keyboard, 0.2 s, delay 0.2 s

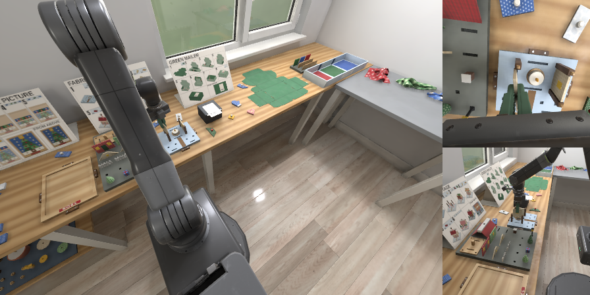R -309 597 600, 0 100 0, 70 0 71, 4. Base. Camera 706, 0 80 60, 100 0 0

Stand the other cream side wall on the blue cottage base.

> f13 e3 x4
